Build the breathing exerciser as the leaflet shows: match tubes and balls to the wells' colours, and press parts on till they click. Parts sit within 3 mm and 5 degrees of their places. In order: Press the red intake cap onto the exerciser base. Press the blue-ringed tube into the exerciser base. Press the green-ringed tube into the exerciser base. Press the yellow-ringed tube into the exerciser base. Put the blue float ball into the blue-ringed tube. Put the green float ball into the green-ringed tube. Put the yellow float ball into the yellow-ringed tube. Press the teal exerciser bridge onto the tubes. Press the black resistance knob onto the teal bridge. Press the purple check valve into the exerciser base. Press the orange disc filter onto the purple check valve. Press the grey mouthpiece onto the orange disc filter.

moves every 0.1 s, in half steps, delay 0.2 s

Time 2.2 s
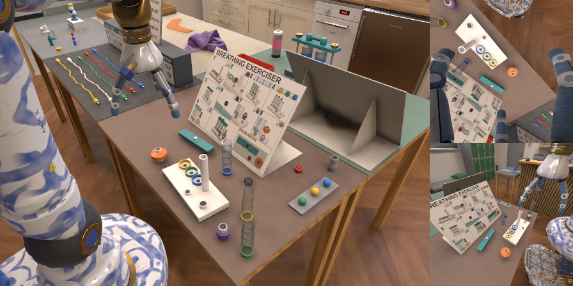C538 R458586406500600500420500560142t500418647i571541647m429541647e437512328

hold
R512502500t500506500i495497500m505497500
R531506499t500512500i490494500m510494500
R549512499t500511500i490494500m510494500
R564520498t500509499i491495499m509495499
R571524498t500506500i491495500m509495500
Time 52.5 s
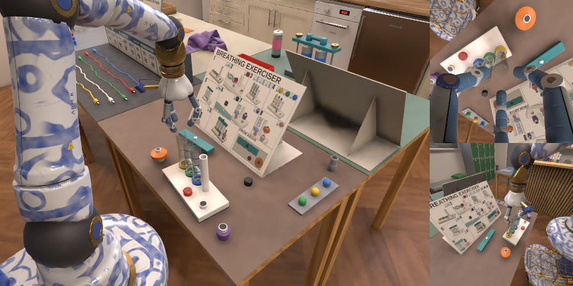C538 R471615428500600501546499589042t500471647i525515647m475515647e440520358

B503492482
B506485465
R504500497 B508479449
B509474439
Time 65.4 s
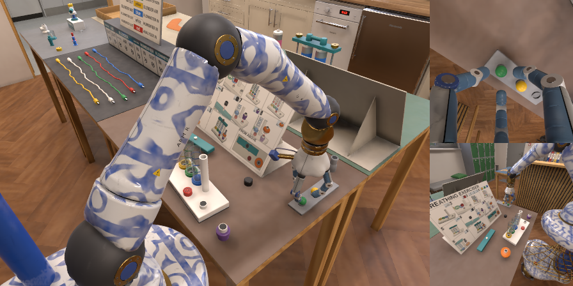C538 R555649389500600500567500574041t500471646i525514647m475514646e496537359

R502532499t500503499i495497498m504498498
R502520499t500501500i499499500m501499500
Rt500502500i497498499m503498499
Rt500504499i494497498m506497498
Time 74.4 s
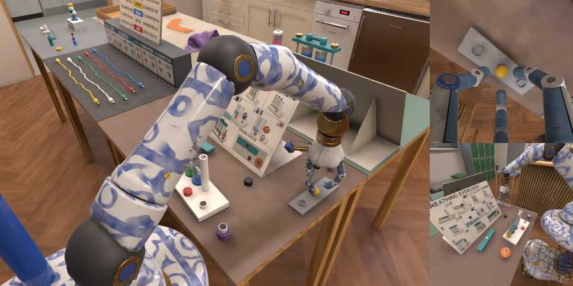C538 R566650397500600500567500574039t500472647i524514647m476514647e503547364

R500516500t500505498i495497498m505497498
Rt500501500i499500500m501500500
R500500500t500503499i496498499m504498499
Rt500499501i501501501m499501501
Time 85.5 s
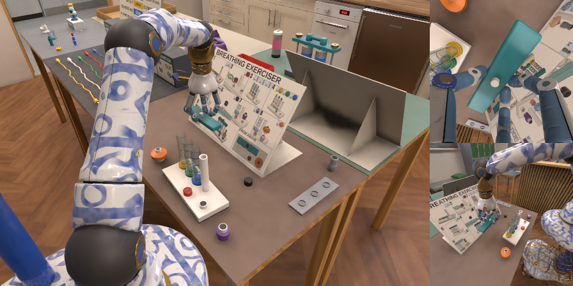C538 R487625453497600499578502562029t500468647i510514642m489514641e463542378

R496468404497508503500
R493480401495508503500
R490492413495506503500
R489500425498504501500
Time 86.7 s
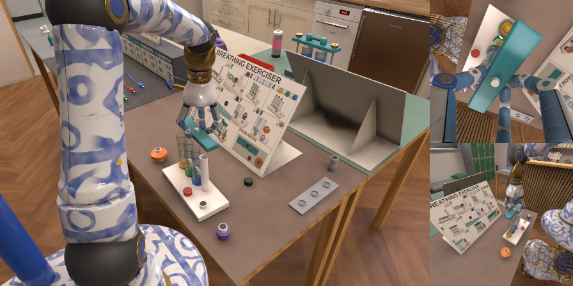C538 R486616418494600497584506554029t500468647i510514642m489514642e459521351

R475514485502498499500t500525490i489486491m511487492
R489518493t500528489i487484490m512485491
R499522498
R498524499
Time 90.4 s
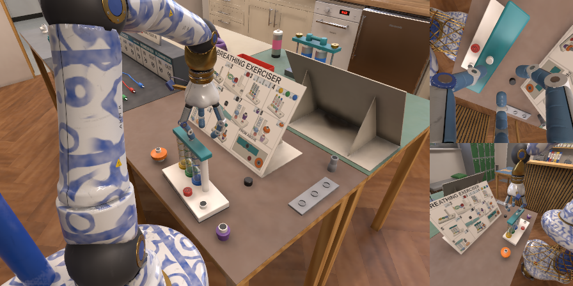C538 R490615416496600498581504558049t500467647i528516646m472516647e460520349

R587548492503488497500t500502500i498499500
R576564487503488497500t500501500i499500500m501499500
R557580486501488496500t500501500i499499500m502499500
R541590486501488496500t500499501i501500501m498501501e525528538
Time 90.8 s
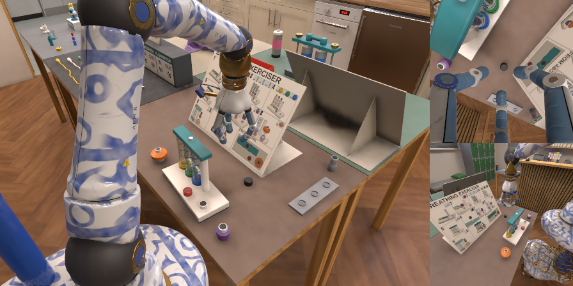C538 R510620415497600499576503565042t500471646i525515646m475514646e468524355

R523598490503488497500e521530539
R510594492503488497500
R501578496
R498556499
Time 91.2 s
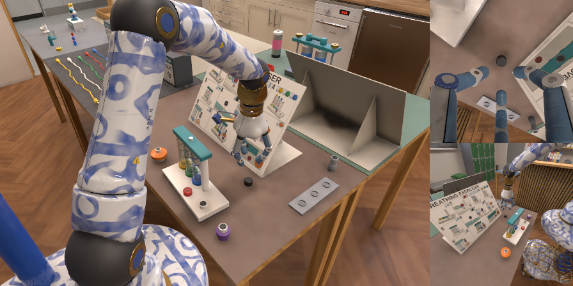C538 R520639412499600499570501572043t500470647i526515647m475514646e474530363

R498530499
hold
hold
hold
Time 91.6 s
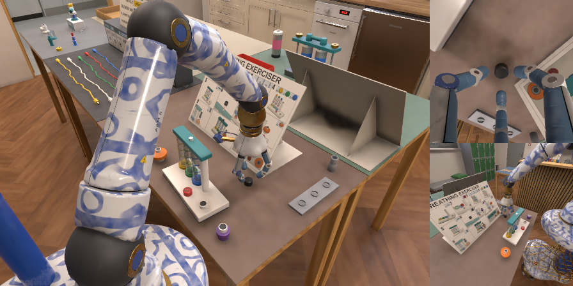C538 R520651412500600500568500574044t500470647i526515647m474515647e477534368

R500514500t500504500i497499500m503499500
R502528501t500503499i497499499m503498499
R502532501t500506498i492496498m507496498
R502528501t500501500i499500500m500499500
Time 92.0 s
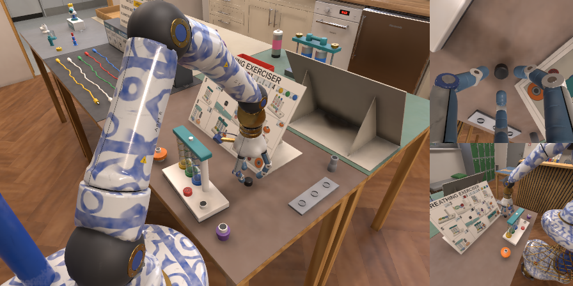C538 R520652411500600500568500574043t500471647i526514647m474515647e477535368

Rt500503499i497498499m503498499
R500506500t500499501i501500501m499500501
R500500500t500502499i497498499m503499499
Rt500500501i500500501m500500501
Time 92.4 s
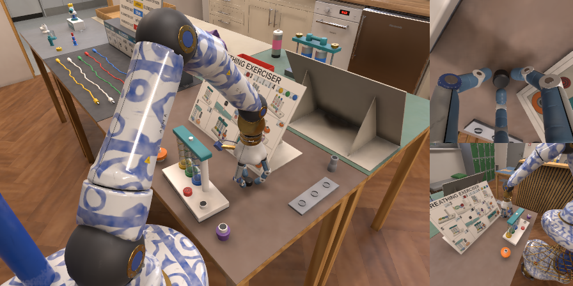C538 R520658412500600500568500574034t500475646i521513646m478512646e479538370

Rt500504501i497498501m503499501
Rt500503501
Rt500505500i496498500m504498500
Rt500506500i495497500m505497500
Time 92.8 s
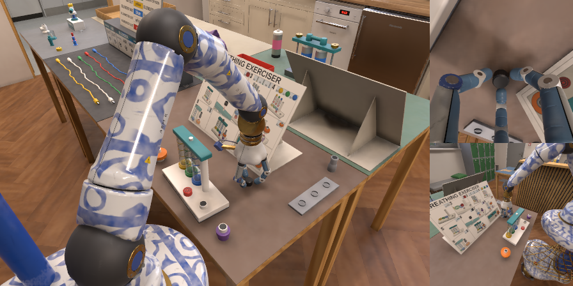C538 R520658412500600500568500574031t500476647i520512646m479512646e479538370

Ri495497500m505497500
Rt500501499i499499499m501499499
Rt500504498i495497497m505497497
Rt500506497i492496496m507496496
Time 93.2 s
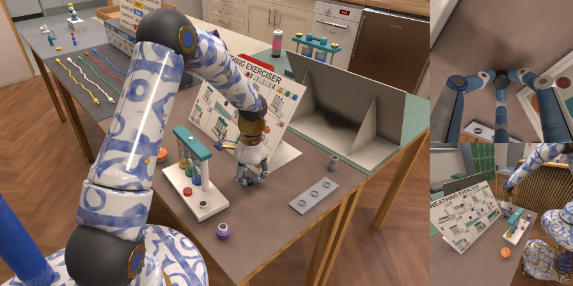C538 R520658412500600500568500574023t500481647i517510648m483510647e479538370

hold
Ri493496497
hold
hold
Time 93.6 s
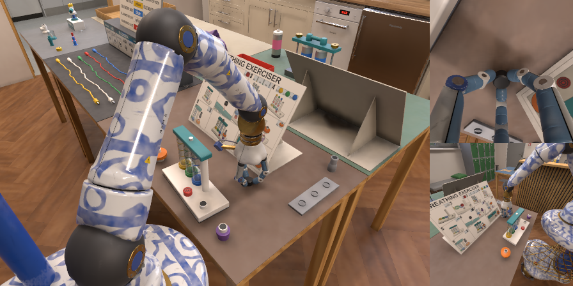C538 R520658412500600500568500574022t500482647i516509647m483510646e479538370

R498474499500494500500t500509496i490494495m511493495
R494446500500486500500t500513494i485491491m516491491
R485420500500470500500i484491491
R475408500500454500500m516491491
R465400499500444500500
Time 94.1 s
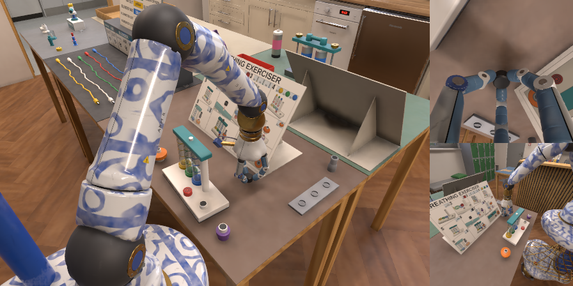C538 R520653412500600500564500577021t500482646i516509646m484510646e478535368

R459396498500442500500
R457398497498442501500
R453400498498440501500
R442404499498440501500
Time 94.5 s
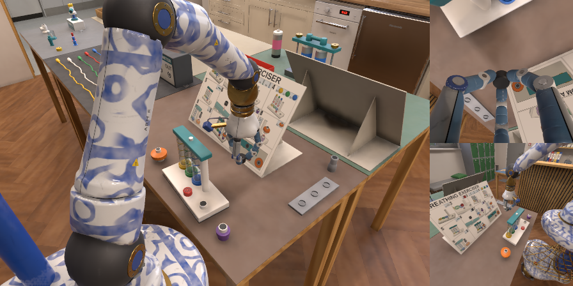C538 R513632412500600501532499595020t500482646i515509646m484510646e472525356

R434412499498442499500
R423430503498442499500
R414448506499442502500
R413476510499448502500
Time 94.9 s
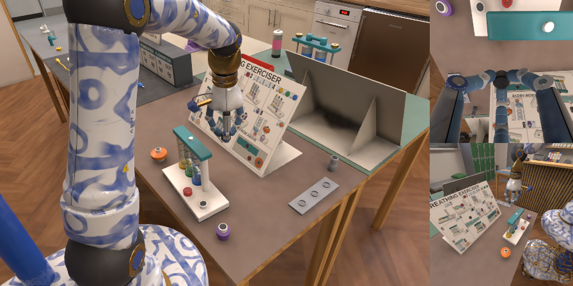C538 R501613411500600501490499599020t500482646i515509646m484510646e467518344

R420498512499456502500m515490492
R444516508498470501500
R470524505498482499500
R489516503500492500500
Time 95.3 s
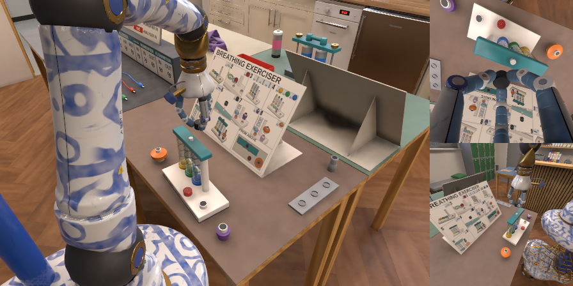C538 R484606413500600501454499589020t500482646i515509646m484510646e462516339

R498506501
hold
hold
R498510499498500501500
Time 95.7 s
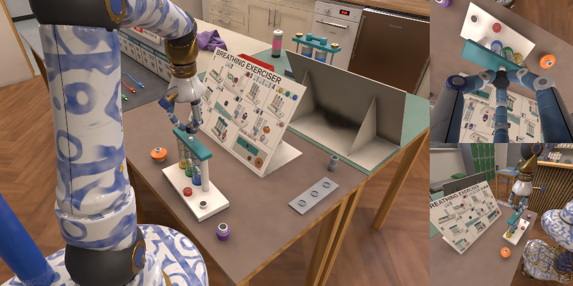C538 R480609414500600500446500584020t500482646i515509646m484509646e462516340

R496522499t500514493i484491491m516490491
R498526501498500499500
R500524500
R500524500i484490491
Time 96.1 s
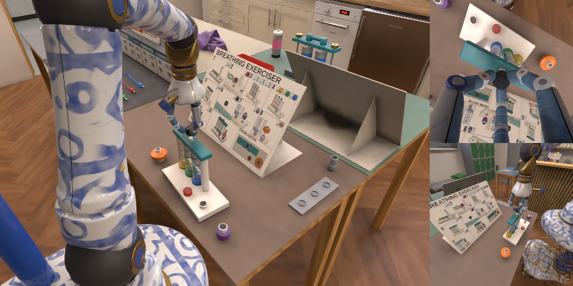C538 R479612414500600499446501584020t500482646i515509646m484509646e462517341

R500522500
R500522500
R500522500
R500520500
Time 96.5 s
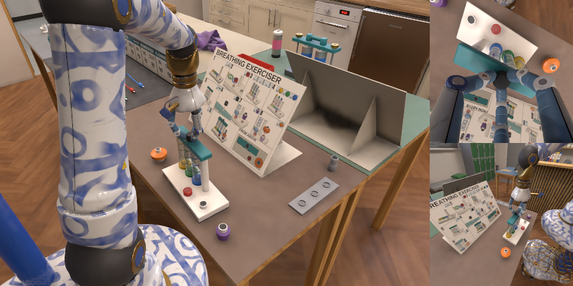C538 R479617414500600498446501584020t500482646i515509646m484509646e462518344

hold
hold
R501506498t500510496i488493494m512493494
R501496498t500507497i491495496m509494496
R500494500t500506498i493496497m508495497
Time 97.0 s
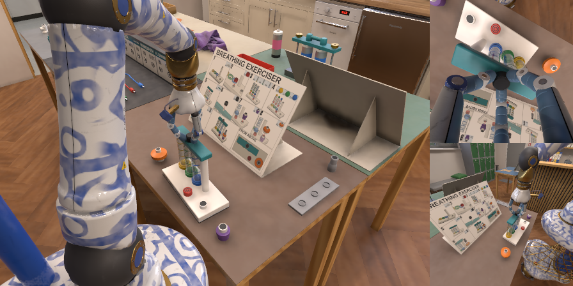C538 R479618414500600499446501584019t500482646i515508645m484509645e462518344

R500492500t500505498i494497497m506496497
Rt500504499i495497498m505497498
Ri496497498
Rt500504498i496498498m504498498
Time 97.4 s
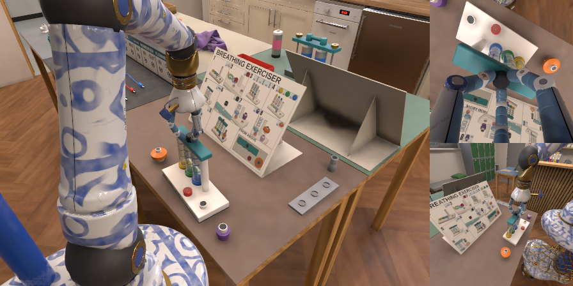C538 R479617414500600499446501584021t500482646i516509646m483510646e462518343

Rt500503498
Rt500502499i497498499m503498499
Rt500501500i499499500m501499500
Rt500500501i501500500m499500500
Rt500499500i501501500
Rt500498500i502501500m498501500
Rt500497500i502501500m498501500
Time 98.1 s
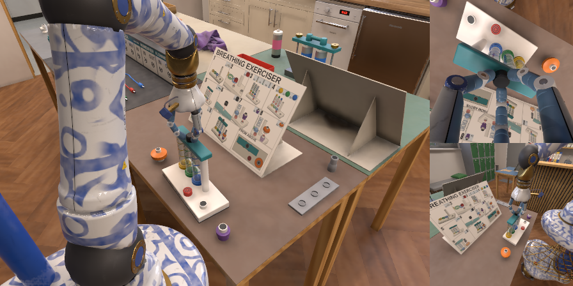C538 R479616414500600499446501584024t500480647i517510647m482511647e462517343

Rt500497500i503501500m497502500
Rt500497500i502501500m499501500
Rt500498499
Rt500499499i501501500
R501496498t500499500i502502500m498501500
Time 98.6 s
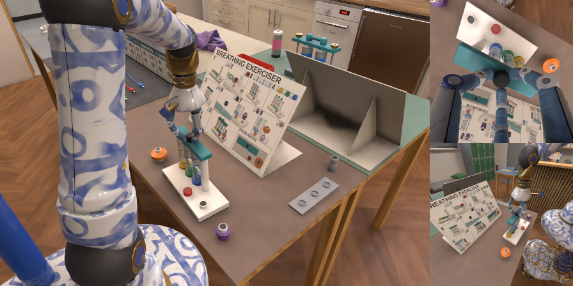C538 R479616414500600499446501584031t500476647i520511647m480512647e462517343

R501474498t500497500i503502500m497501500
R500454500
R500446500
R500454500
R500472500
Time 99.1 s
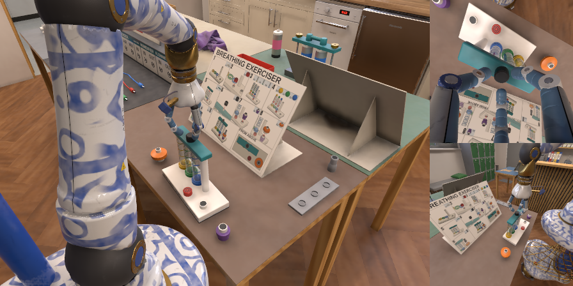C538 R479611414500600499446501584036t500473647i523513647m477513647e462517341

hold
hold
hold
hold
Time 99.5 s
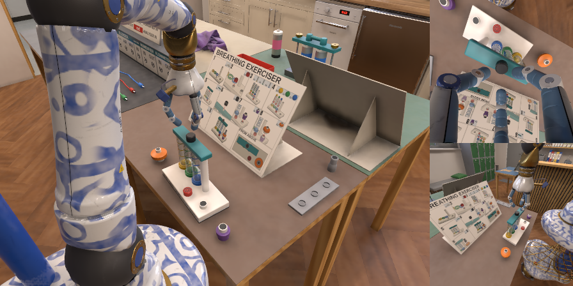C538 R479605414500600499446501584038t500473647i523513647m477513647e461516339

B499500499
B491500500
R501498498 B477501500
B467502500
B468502500
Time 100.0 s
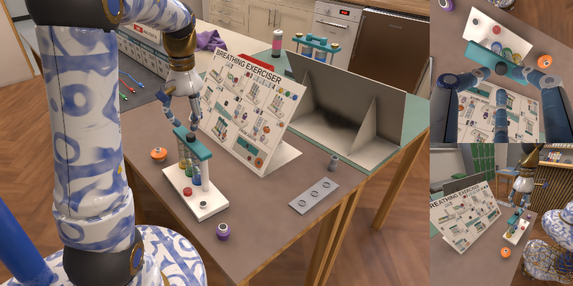C538 R478605413500600498446501584038t500473647i523513647m477513647e460516338

B480501501
hold
hold
hold
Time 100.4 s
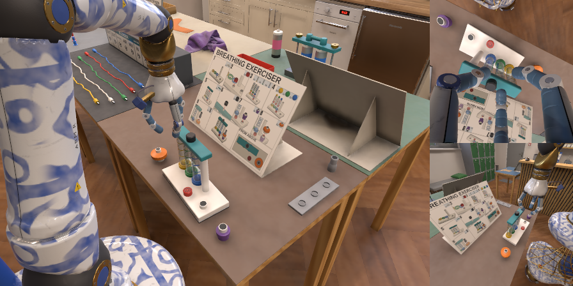C538 R468605406500600499446501584038t500473647i523513647m477513647e451516332

hold
hold
R502500499
R513496489t500494500i505503500m495503500
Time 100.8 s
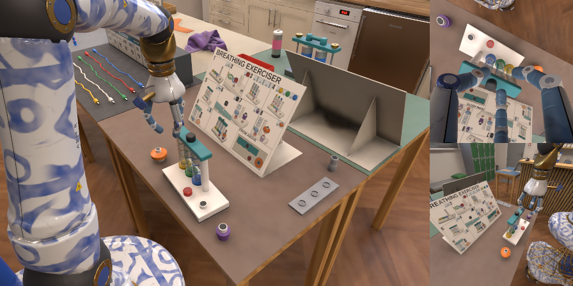C538 R468605406500600499446501584038t500473647i523513647m477513647e451516332

R529496477502502501500t500492500i507504500m493504500
R546504458503502503500
R559514441505502503500
R565526432505504503500
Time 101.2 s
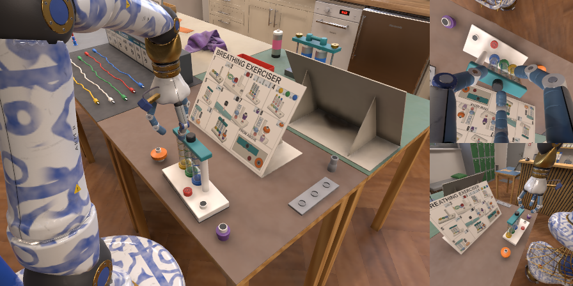C538 R472605403500600500447500585049t500467647i528516647m472516647e451515330

R564538430505504503500
R559548431505504503500
R551556431
R542564433504502501500
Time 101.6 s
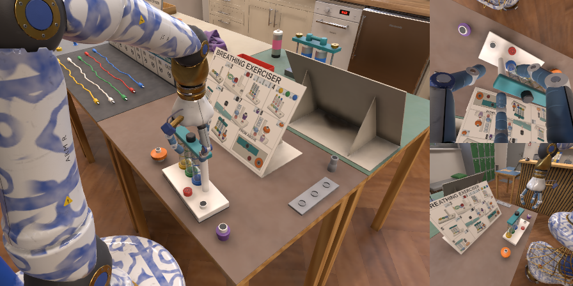C538 R486611389497600504449495586054t500465647i530517647m470517647e452514322

R538574435506504502500
R532580440506504502500
R526582447506504502500
R520582454506504502500
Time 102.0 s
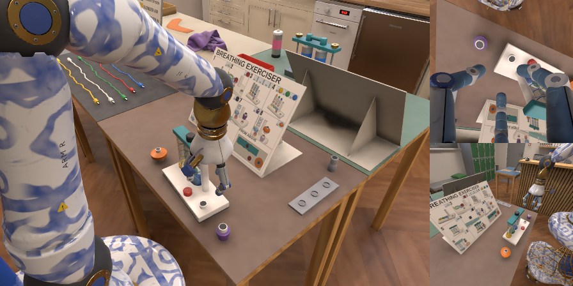C538 R495626375495600508451490587054t500465647i530517647m470517647e454514321

R519578459506504502500
R513564472
R507544487
R503524497
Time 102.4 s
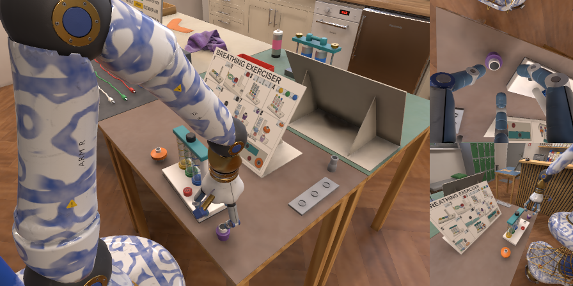C538 R499643366493599512454486588054t500465647i530517647m470517647e462516326

R501508498
hold
hold
hold
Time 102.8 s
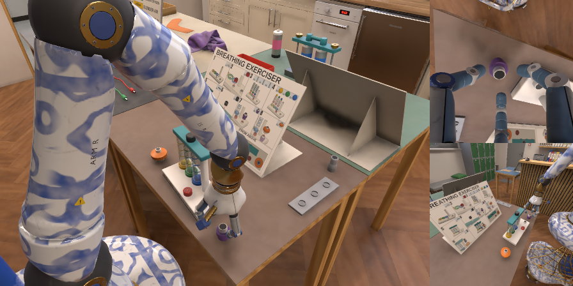C538 R500647365494599512454486588054t500465647i530517647m470517647e466518329

hold
R499498502
hold
R499500502
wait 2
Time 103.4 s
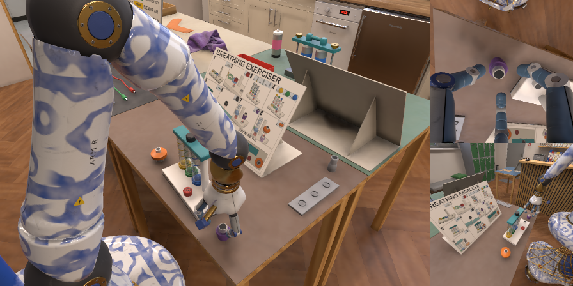C538 R500647365494599512454487588054t500465647i530517647m470517647e466518329

hold
R500518500t500502500i499499500m501500500
R502536501t500504499i494497498m505497498
R504542501t500502500i497499500m502499500
R502536499502500501500t500501500i498499500m502499500
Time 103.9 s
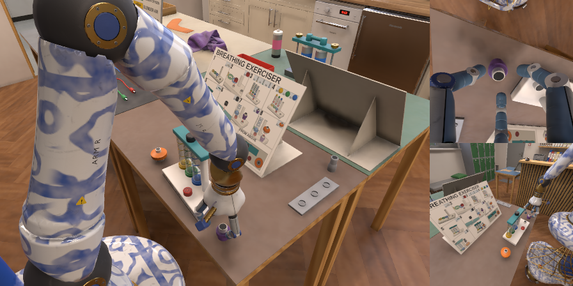C538 R500650365494599512454487588053t500466647i530517647m470517647e467518330

R501522498t500504499i495497499m505497499
Rt500501500i499499500m501500500
Rt500504499i495497498m505497498
Rt500500501i500500501m500500501
